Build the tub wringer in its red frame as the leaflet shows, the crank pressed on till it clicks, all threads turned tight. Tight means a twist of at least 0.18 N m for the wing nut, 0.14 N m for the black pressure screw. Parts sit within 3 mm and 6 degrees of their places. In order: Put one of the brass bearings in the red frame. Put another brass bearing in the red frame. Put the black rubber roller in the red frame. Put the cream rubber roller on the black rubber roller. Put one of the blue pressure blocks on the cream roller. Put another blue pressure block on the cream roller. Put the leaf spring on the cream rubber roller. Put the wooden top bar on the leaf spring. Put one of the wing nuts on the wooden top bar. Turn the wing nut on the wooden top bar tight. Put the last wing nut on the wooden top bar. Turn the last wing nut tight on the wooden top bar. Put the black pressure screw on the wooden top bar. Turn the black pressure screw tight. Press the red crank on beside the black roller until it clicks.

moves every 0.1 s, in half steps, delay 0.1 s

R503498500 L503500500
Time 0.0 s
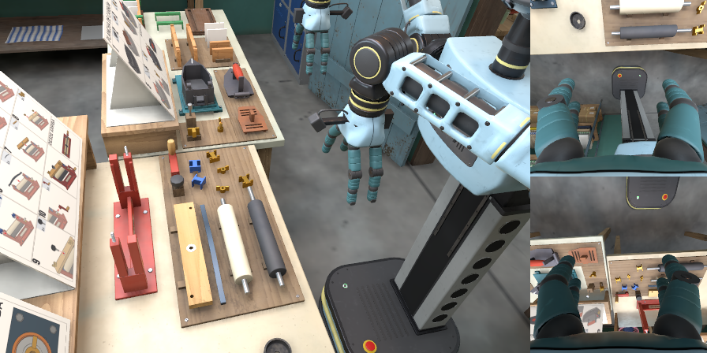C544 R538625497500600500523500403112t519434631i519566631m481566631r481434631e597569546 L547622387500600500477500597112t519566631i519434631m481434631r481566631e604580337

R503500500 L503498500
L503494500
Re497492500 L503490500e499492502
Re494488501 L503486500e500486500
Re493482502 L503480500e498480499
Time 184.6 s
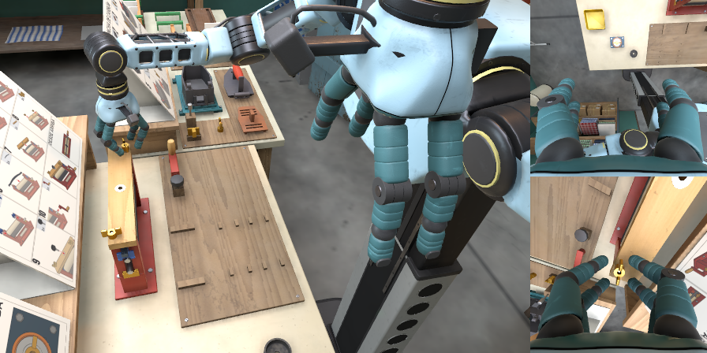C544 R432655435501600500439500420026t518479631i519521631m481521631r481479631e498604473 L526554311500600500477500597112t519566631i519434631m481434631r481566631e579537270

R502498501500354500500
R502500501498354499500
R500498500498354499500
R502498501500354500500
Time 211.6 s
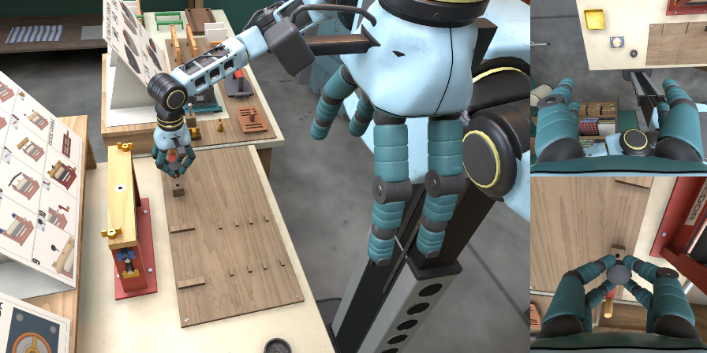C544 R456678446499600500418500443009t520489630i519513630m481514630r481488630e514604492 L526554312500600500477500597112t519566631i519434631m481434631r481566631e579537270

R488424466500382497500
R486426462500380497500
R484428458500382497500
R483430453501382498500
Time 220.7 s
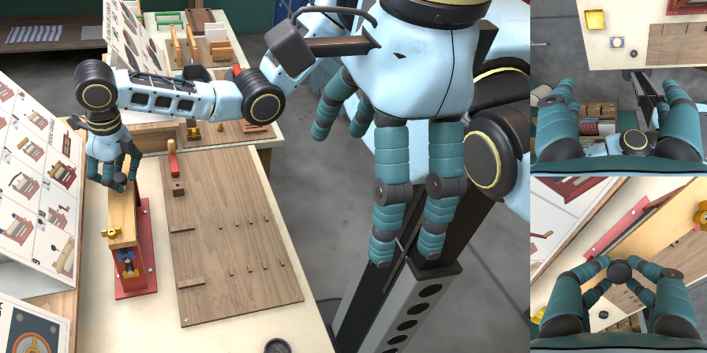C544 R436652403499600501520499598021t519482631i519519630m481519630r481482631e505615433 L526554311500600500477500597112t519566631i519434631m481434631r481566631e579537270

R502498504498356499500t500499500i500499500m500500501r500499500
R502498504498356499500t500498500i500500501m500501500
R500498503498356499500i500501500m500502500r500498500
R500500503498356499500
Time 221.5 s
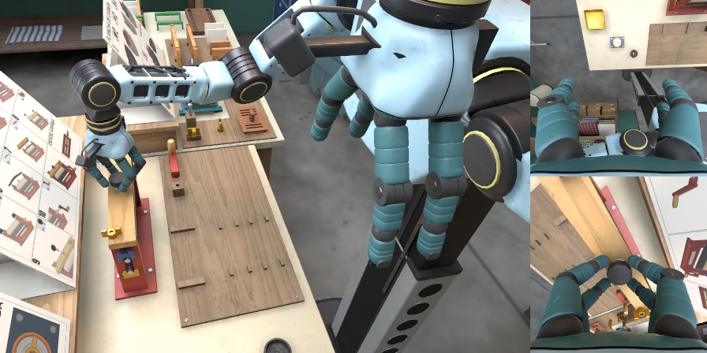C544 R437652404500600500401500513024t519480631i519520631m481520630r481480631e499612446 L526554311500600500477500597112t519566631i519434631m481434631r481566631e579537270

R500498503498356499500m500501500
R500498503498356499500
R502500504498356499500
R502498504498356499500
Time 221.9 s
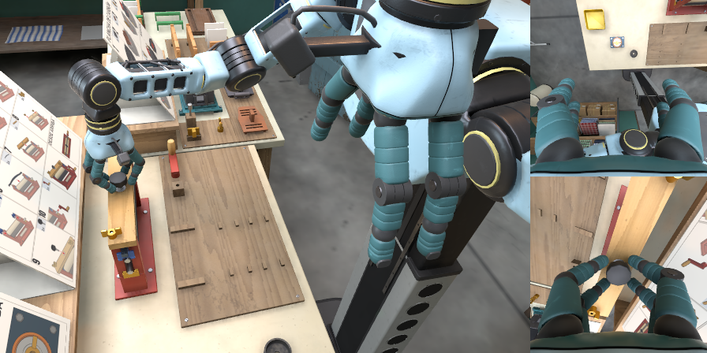C544 R437652404500600500427500432025t519479631i519520631m481520631r481480631e496609451 L526554311500600500477500597112t519566631i519434631m481434631r481566631e579537270

R502498501500356500500
R502498501500356500500
R502500501500356500500
R502500504501356498500
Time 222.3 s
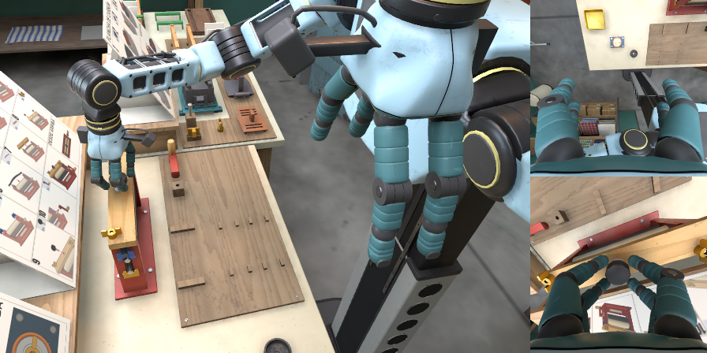C544 R437652404500600500505500400025t519479631i519520631m481521631r481480631e493605455 L526554311500600500477500597112t519566631i519434631m481434631r481566631e579537270

R500498503500356500500
R503498502500356500500
R503498502500356500500
R503498502500356500500
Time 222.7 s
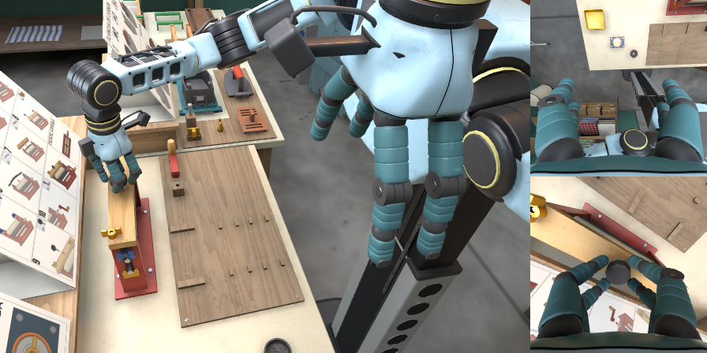C544 R437652404500600501580501440025t519479631i519520631m481521631r481480631e490601458 L526554311500600500477500597112t519566631i519434631m481434631r481566631e579537270

R502498501500356500500
R502498501500356500500
R502500501500356500500
R500498503500360500500
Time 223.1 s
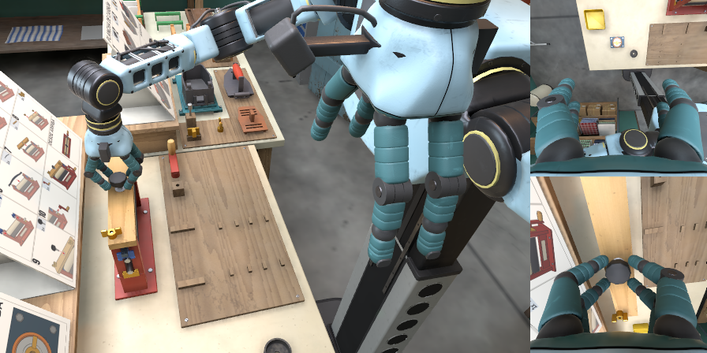C544 R436652404499600501594501534025t519479631i519520631m481521631r481480631e488596461 L526554311500600500477500597112t519566631i519434631m481434631r481566631e579537270

R503498502500396500500
R503498502500442500500
hold
hold
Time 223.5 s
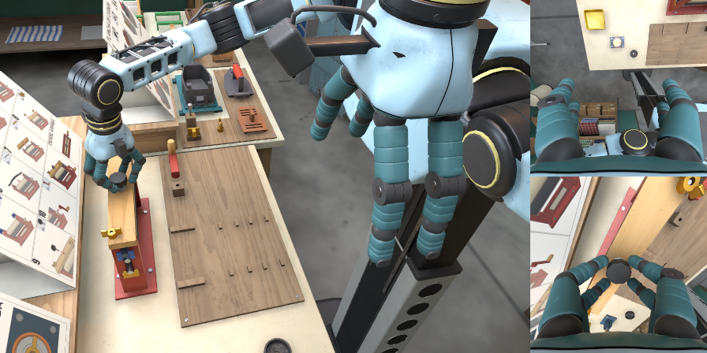C544 R437652404499600500569500572025t519479631i519520631m481521631r481480631e487595462 L526554311500600500477500597112t519566631i519434631m481434631r481566631e579537270

hold
R500498503500502500500t500502500i500497500m500498500r500503500
R500498503500504500500t500504500i500496500m500496500r500504500
R502498501500508500500i500495500r500504500
R502500501500516500500t500504500i500496500m500496500r500504500
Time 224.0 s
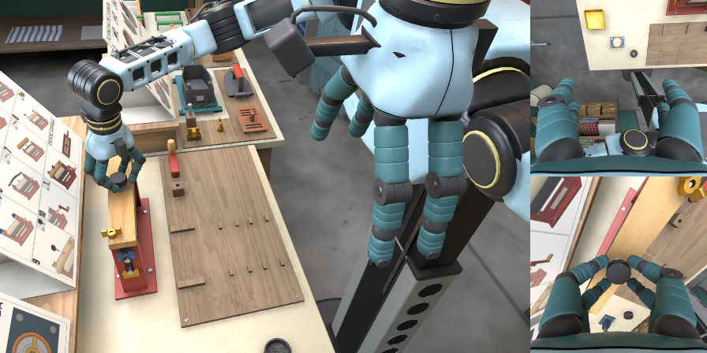C544 R436652404499600501569500572021t519481631i519518631m481519630r481482631e487594462 L526554311500600500477500597112t519566631i519434631m481434631r481566631e579537270

R503500502500532500500t500504500i500495500m500496500r500504500
R503500502500552500500i500501500r500504500
R502500501500586500500t499499500m500496500r500499500e504506495
R502500501500614500500t499502499i500496498m500497499r500504498
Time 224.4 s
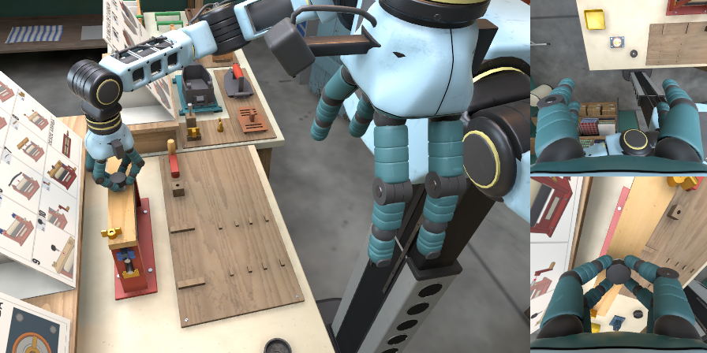C544 R436652404499600501584500555015t519485631i519516631m481515631r481485631e488595461 L526554311500600500477500597112t519566631i519434631m481434631r481566631e579537270

R502500501500632500500t500507497i500486495m500491496r500511495
R503500502500640500500t500513495i500480492m500485493r500518493
R503498502500642500500t500513495i500480492m500483493r500517493
R503498502500642500500m500485494r500517493
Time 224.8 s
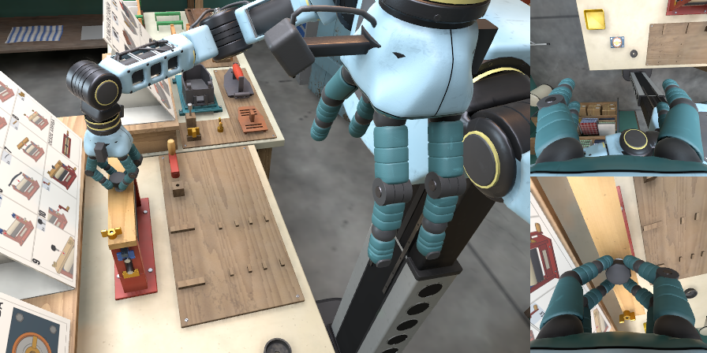C544 R436652404500600501599500490011t519486630i519513630m481513630r481487630e488597460 L526554311500600500477500597112t519566631i519434631m481434631r481566631e579537270

R503498502500640500500
R503498502500640500500
R503498502500642500500t499510496
R503498502500642500500
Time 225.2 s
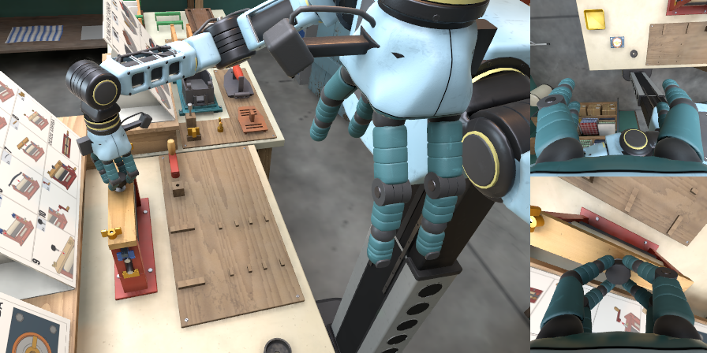C544 R436652404501600500548500412009t519487630i519513630m481512630r481487630e491602457 L526554311500600500477500597112t519566631i519434631m481434631r481566631e579537270

R503498502502642501500
R503500502502640501500
R503498502500640500500
R504498501500642500500
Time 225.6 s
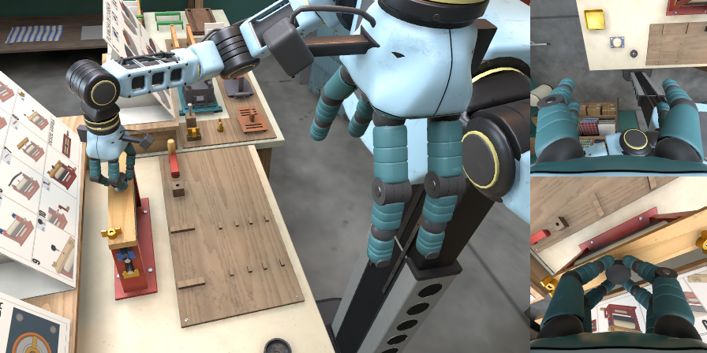C544 R436652404501600500475500403010t519487630i519513630m481512630r481487630e493605455 L526554311500600500477500597112t519566631i519434631m481434631r481566631e579537270

R504498501500642500500
R504498501500642500500
R504498501500640500500
R504498501500640500500
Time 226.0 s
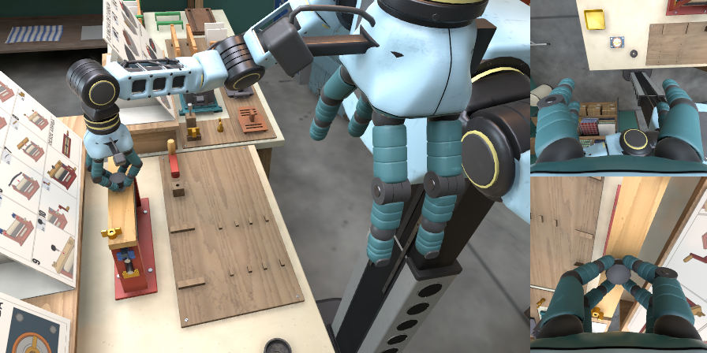C544 R436652404501600500410501456009t519487630i519513631m481512630r481487630e496609451 L526554311500600500477500597112t519566631i519434631m481434631r481566631e579537270

R504500501500640500500
R504498501502642501500e517514470
R504500501502642501500
R504498501502642501500
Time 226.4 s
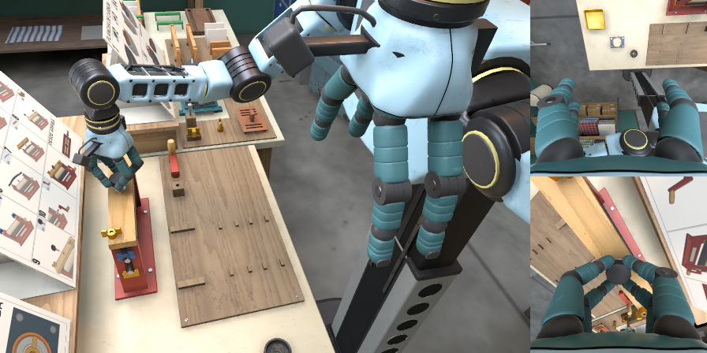C544 R436652404500600499408501539009t519487630i519513631m481512630r481488630e499612446 L526554311500600500477500597112t519566631i519434631m481434631r481566631e579537270

R504498501500640500500
R503498500500640500500
R503498500500640500500
R503498500502642501500
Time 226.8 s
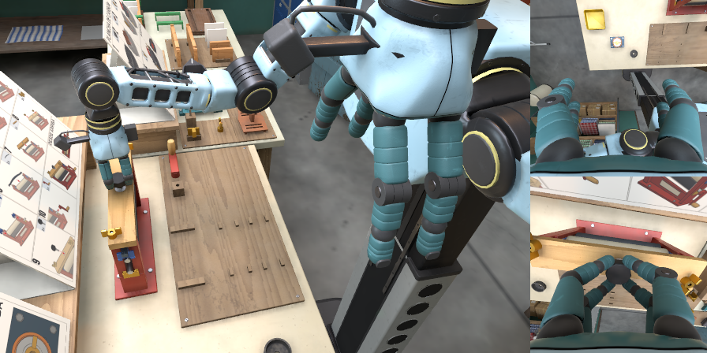C544 R436652404500600499480501598009t519487630i519513631m481512630r481488630e504615437 L526554311500600500477500597112t519566631i519434631m481434631r481566631e579537270

R503498500502642501500
R503498500502640501500e516498457
R503498500502640501500
R503500500502632501500
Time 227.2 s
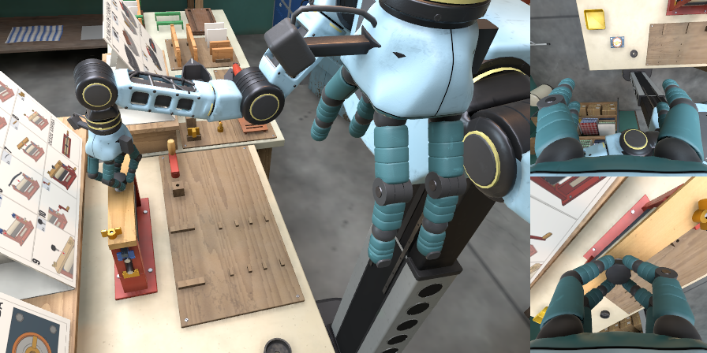C544 R436652404500600500552500585009t519487630i519513631m481512630r481488630e506615431 L526554311500600500477500597112t519566631i519434631m481434631r481566631e579537270

R504500501500594500500
R503500502500548500500
hold
hold
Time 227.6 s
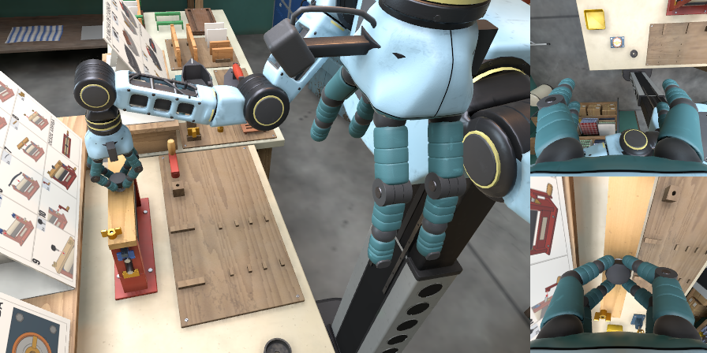C544 R436652404500600500592500539009t519487630i519513630m481512630r481487630e508614425 L526554311500600500477500597112t519566631i519434631m481434631r481566631e579537270

hold
R503498502500496500500t499507497i500486494m500489495r500513494
R502498501500492500500t500502499i500495498m500496498r500504498
R502498501500484500500t500499500i500501500m500501500r500499500
